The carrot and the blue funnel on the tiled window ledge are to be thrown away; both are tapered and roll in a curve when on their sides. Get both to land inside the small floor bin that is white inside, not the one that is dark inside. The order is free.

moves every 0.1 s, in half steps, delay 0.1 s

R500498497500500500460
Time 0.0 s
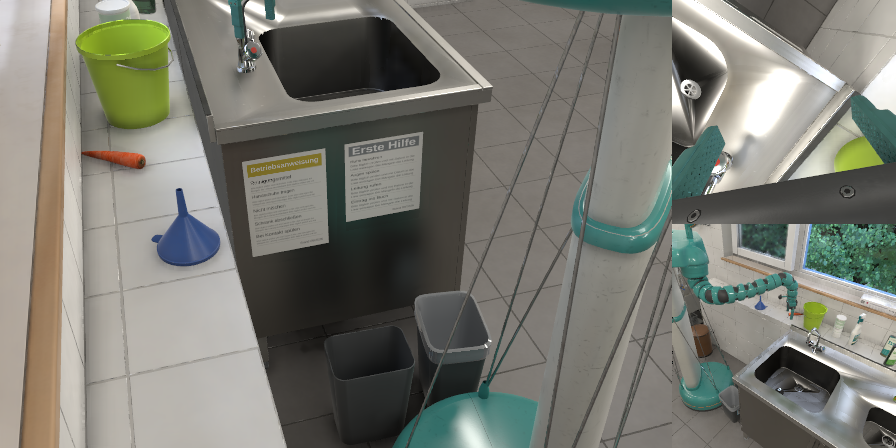C536 R449657649500600500451500413110e503591635

R489508491497500503460
R470524481494498508460
R445544468491498514500
R422558454489498521464
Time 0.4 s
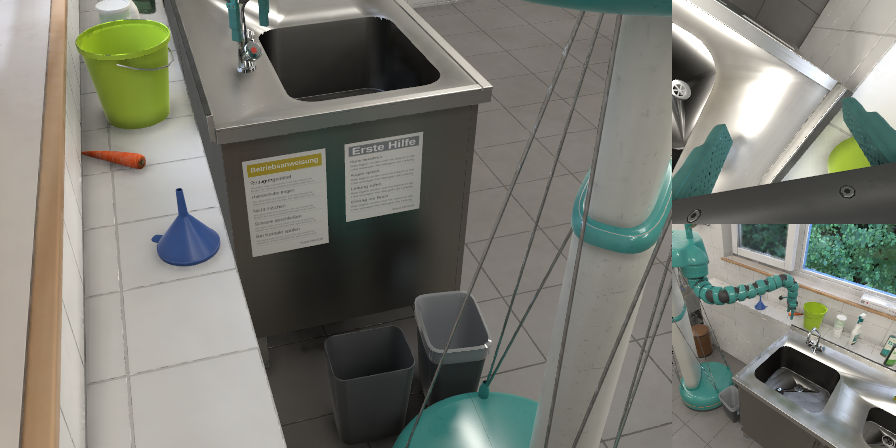C536 R445661647497600497452495413085e501592635

R410566441489496523500
R408566432493496525500
R411560427499496523500
R411554421503496521500
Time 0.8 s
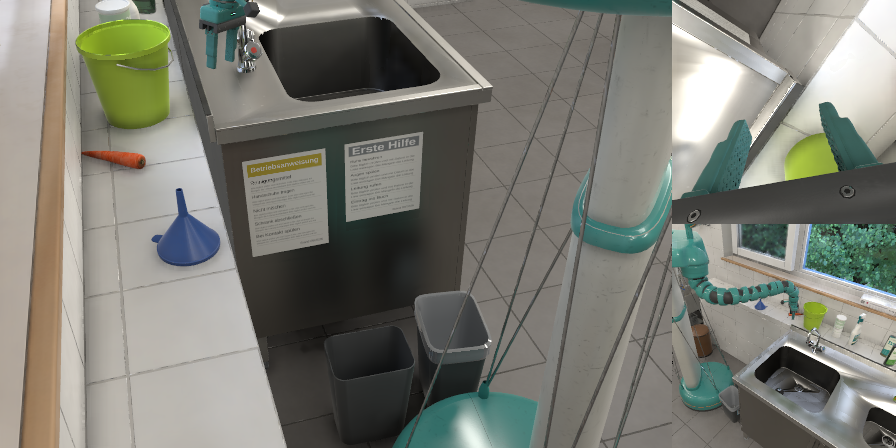C536 R427674636482598490455482412059e493603631

R413550417507496520500
R413546414512498519500
R413538414516498521500
R413532408519498521500
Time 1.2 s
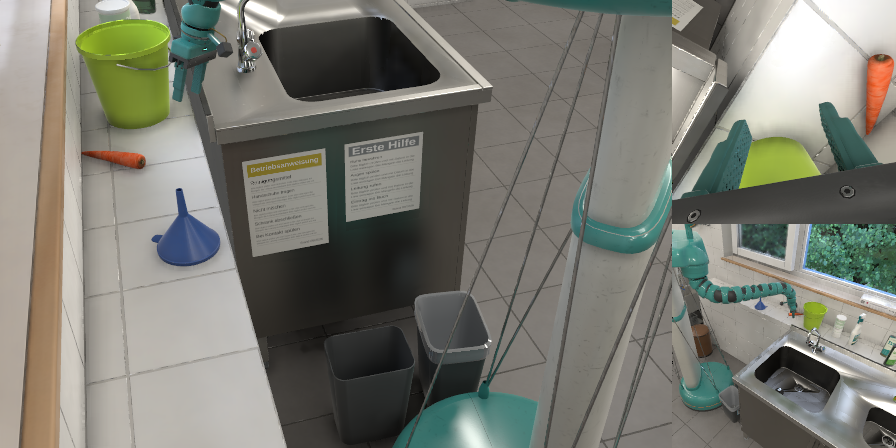C536 R409685620470595494460482410059e483610618

R412526410521500524500
R406520412525504526500
R412516425523506525500
R420510437517506525500
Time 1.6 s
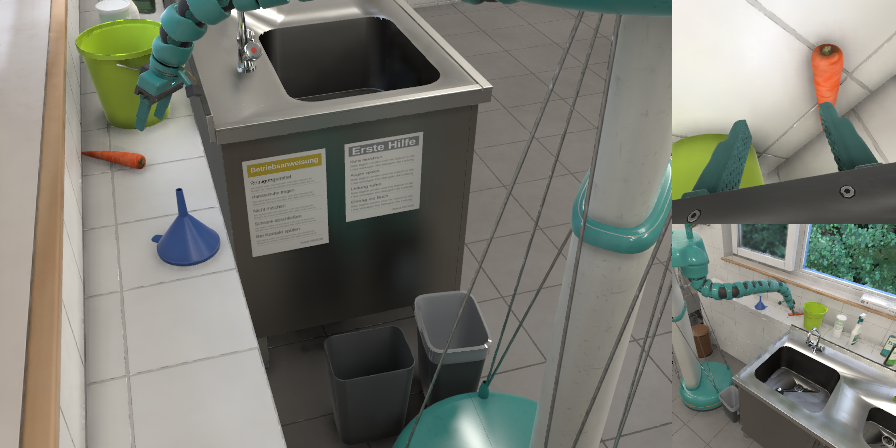C536 R390691602457590508461489408059e472613598

R436504458514508522500
R455504473513506518500
R471498486510504515500
R488496495
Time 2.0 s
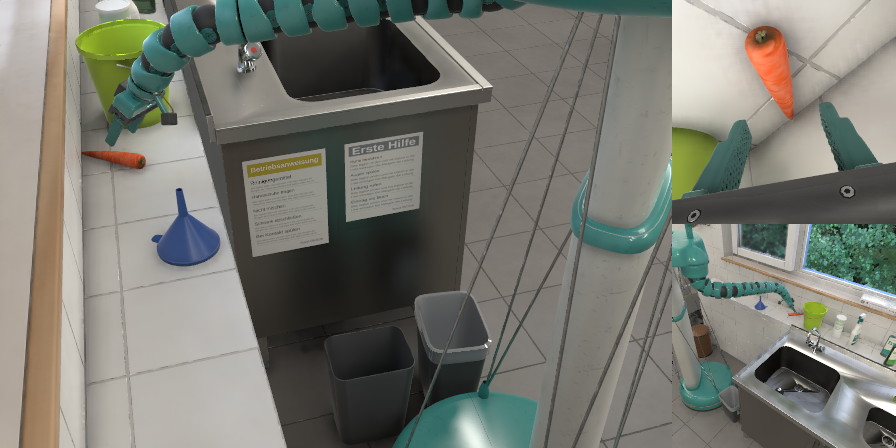C536 R379693595446582518459492409059e467624582

hold
R500496500501502501500
hold
hold
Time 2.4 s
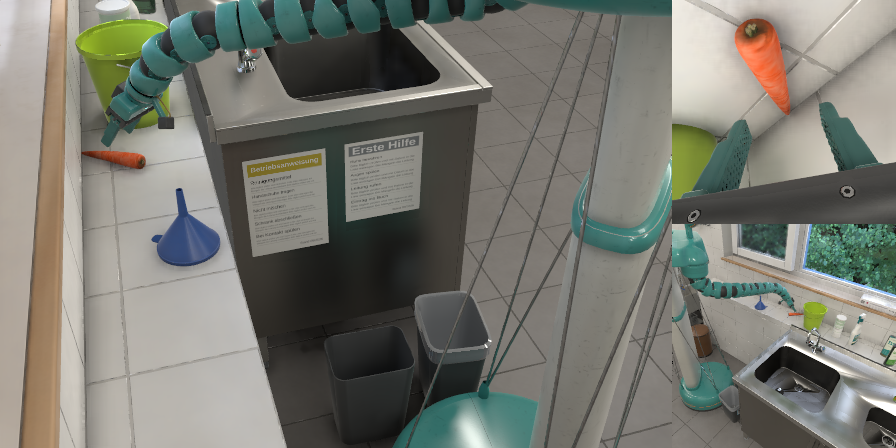C536 R377693594444581520458493410059e467626580

R504498499
hold
R501502499
R501512499e497510500
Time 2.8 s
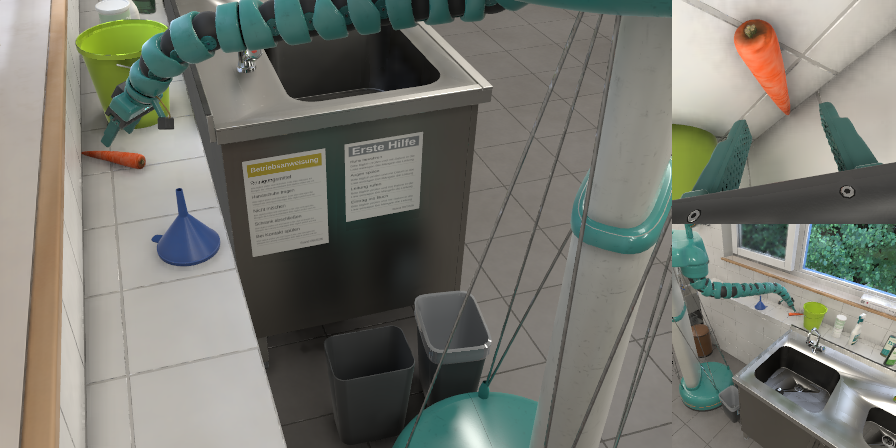C536 R377693594444581520457493410059e467626579

R503528497e501532501
R506546498e503550503
R501548499e499548501
R503548500e499546501
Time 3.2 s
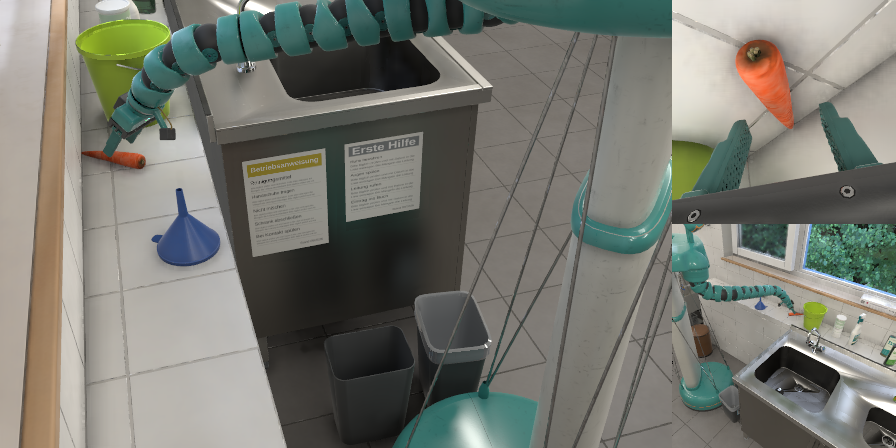C536 R377700594444581520457493410059e467632579

R503538500e499540501
R503522500e497524500
Re499506499
hold
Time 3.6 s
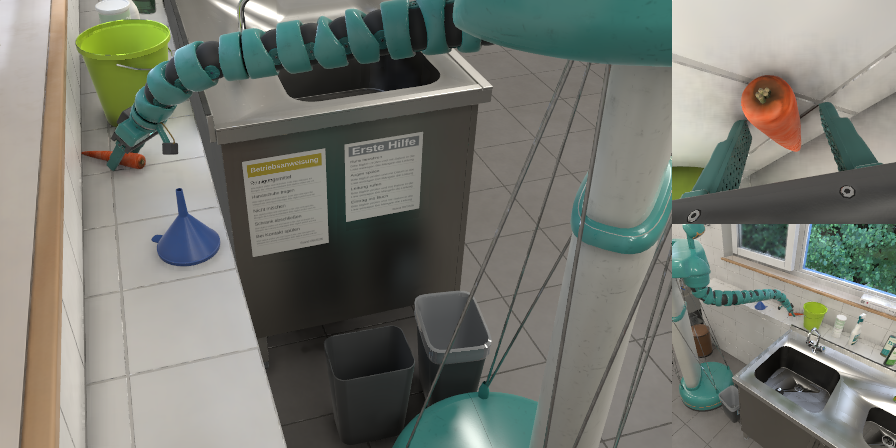C536 R377707594444581520457493410059e467641580

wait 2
R503498497500500500460
R503498497500500500460
R503498497500500500460
hold
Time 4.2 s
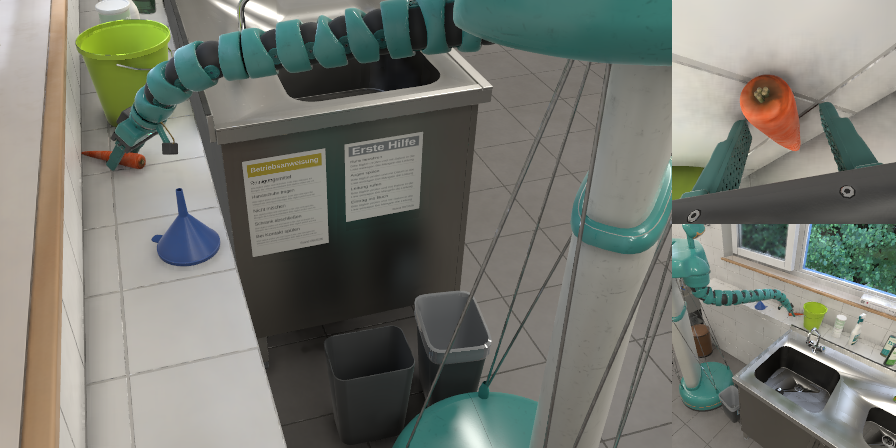C536 R377707594444581520457493410059e467640579

R503498497500500500460
R504498499500500500465
hold
hold
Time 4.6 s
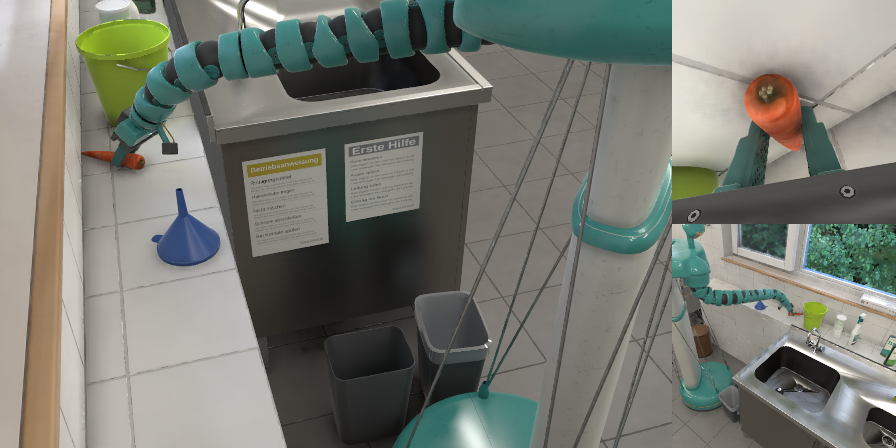C536 R377707594444581520457493410028e467640579

R504496499
R510480499
R515460502
R524442503
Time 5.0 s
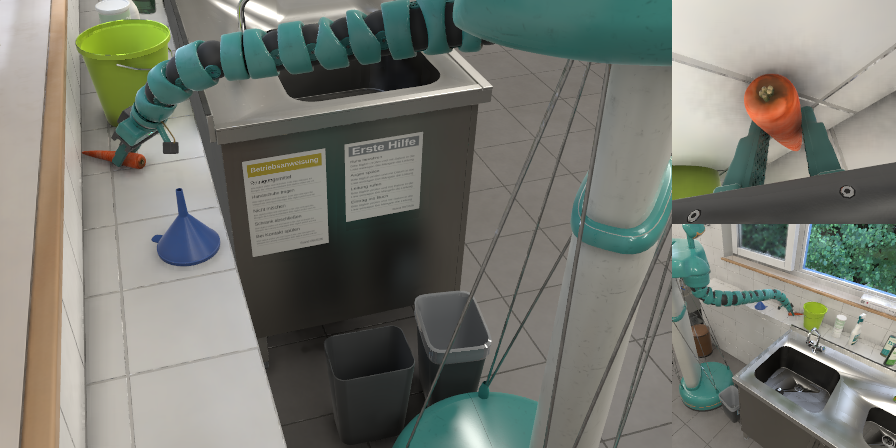C536 R378706594444581520457493410027e468642580

R527428503
R525436502
R514464501
hold
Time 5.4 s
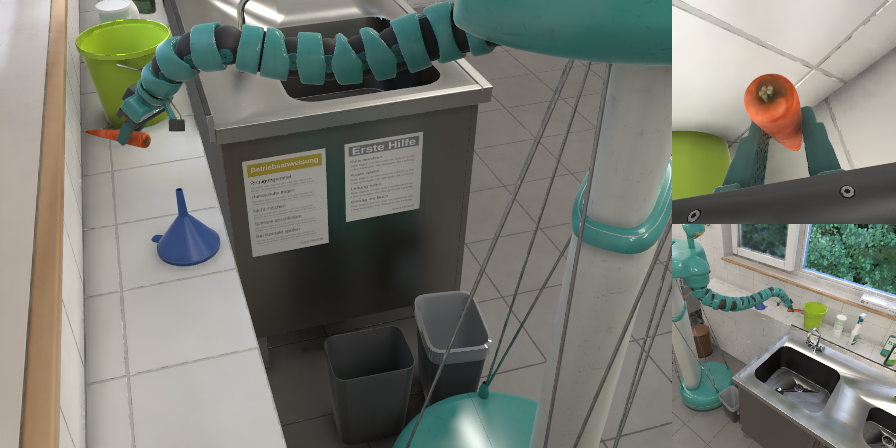C536 R383693595444581519457492410027e475645580

R500498500
hold
R501498499
hold
hold
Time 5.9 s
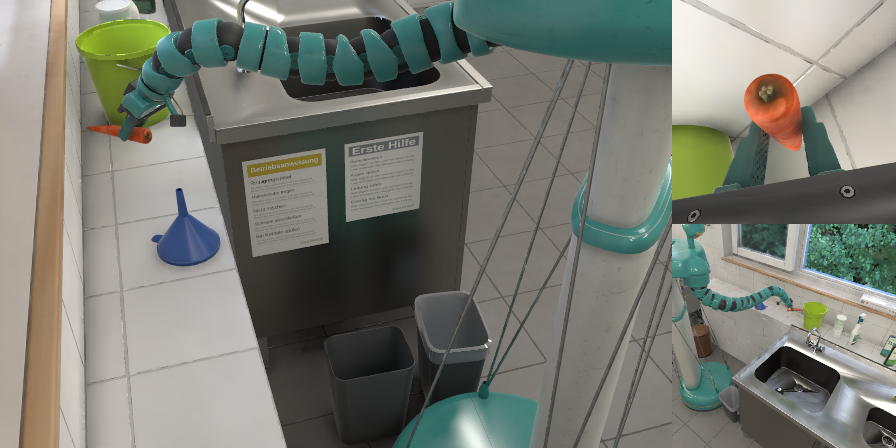C536 R383692595444581520457493410027e475645580

R502496496
hold
R502498496
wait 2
R523494487503506500500
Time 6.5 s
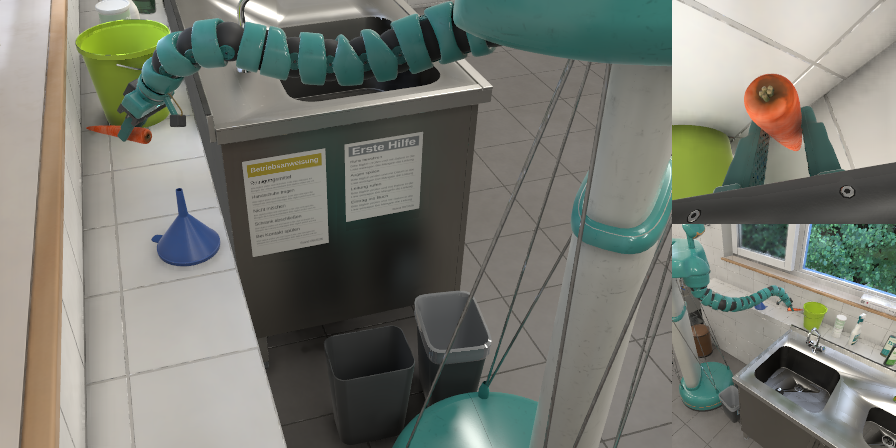C536 R383692595444581520457493410027e475645580

R554492476506512498500
R590492469507522496500e553542415
R614494469507532493500e569530396
R630496478506542495500e569530382
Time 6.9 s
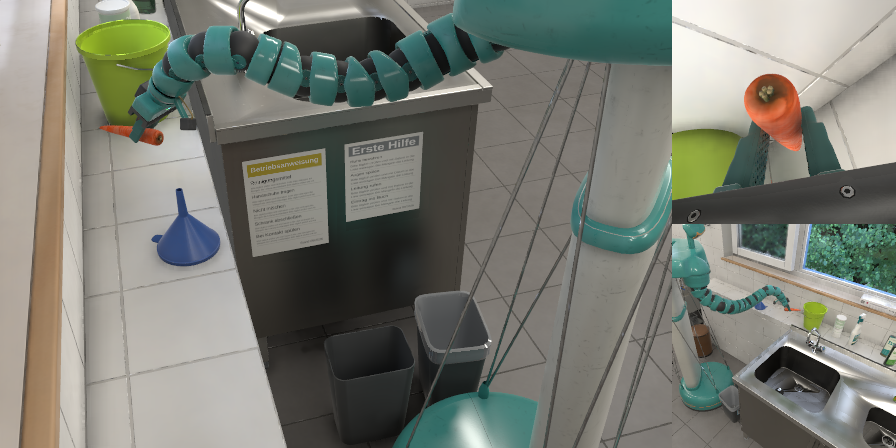C536 R390691592446581524453495412027e481652570

R640504489505548493500
R641520506503552492500
R636534518502554490500
R625560526494550487500
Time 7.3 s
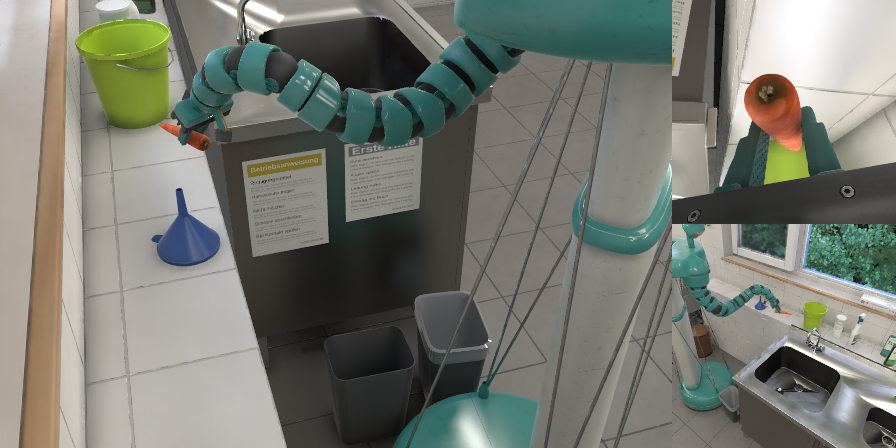C536 R417692589458581540430499429027e496659547

R609582526484544485500
R589604525475534484500
R571616523471524486500
R555626520468514485500
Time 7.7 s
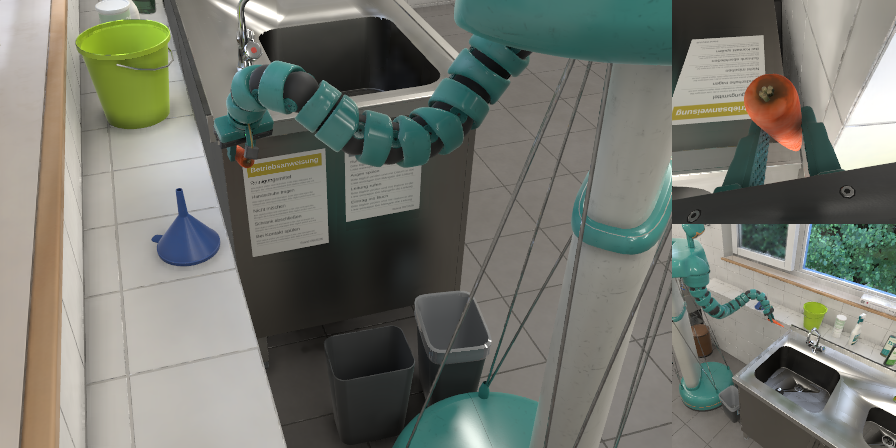C536 R443709595482589542410502457027e502668545

R546628518468510488500
R537626518469506490500
R532628517471504491500
R527628519473500494500
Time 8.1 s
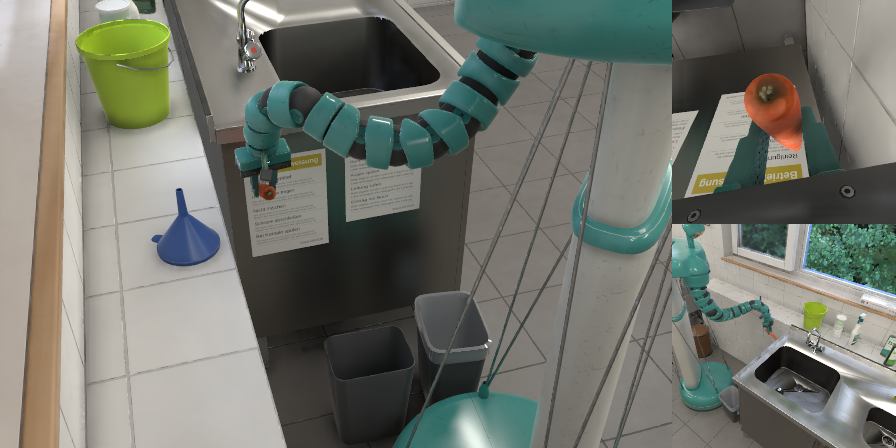C536 R452736599493597523406502465027e505678558

R526626517473498497500
R526626517476496500500
R527624519479496500500
R530624522481496503500
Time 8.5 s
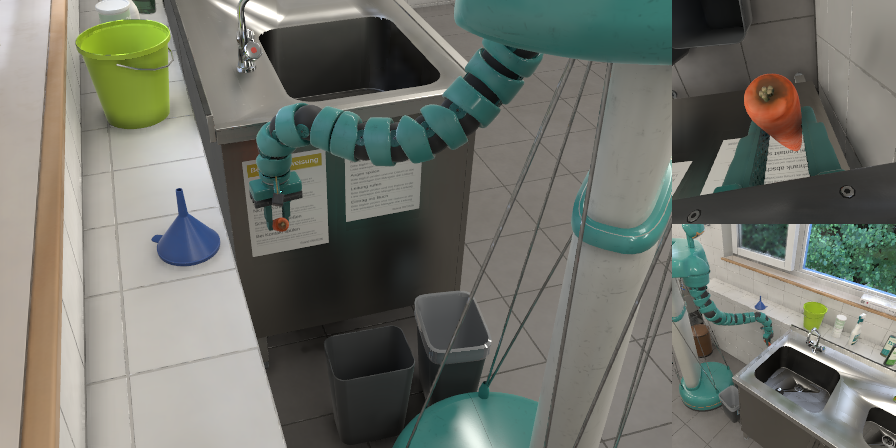C536 R458763603498600505407500464027e508688575

R534622520481494506500
R544620522484494509500
R553616520488494511500e538548570
R562610522492494515500e551554554
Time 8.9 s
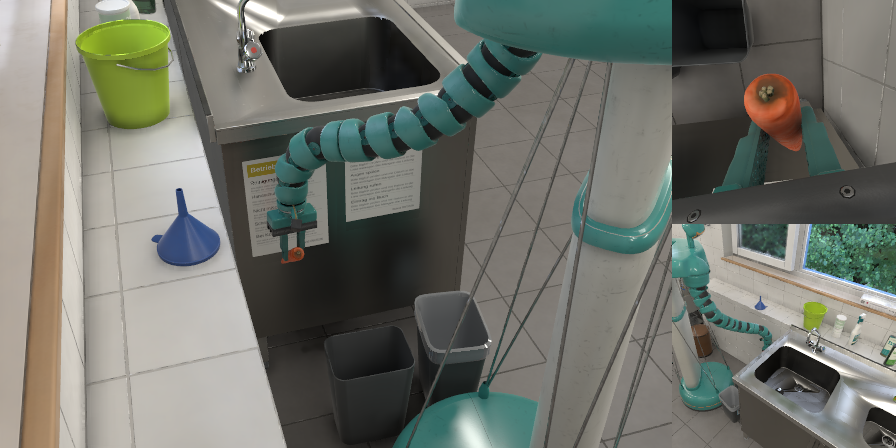C536 R466789607496600492408493461027e513697593

R571602523496494520500e563552543
R577588517499496520500e579558513
R580572512503498519500e587562484
R581560513509502519500e594562462
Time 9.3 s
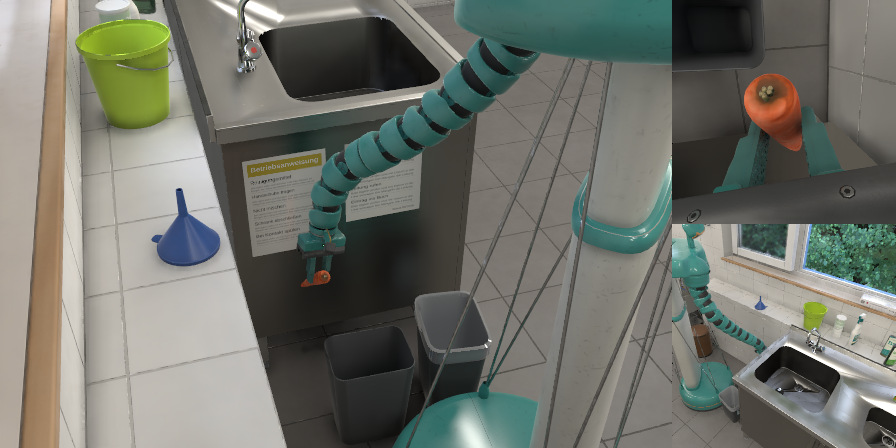C536 R480811611485598486411481459027e525708603

R587550508513504518500e597556443
R589544510517506517500
R597540504520510514500
R609538505525512510500
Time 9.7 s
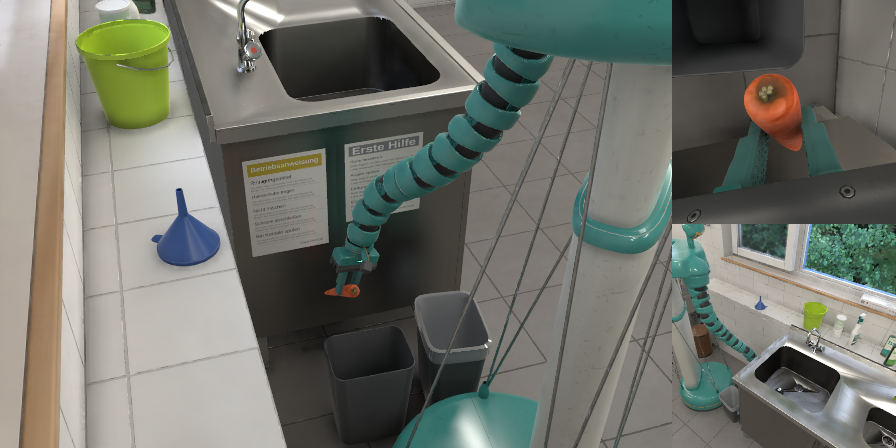C536 R497822613473596494413473460027e544720592

R620534500529516506500
R626528500535520504500
R635522498538522498500
R641514496540524491500
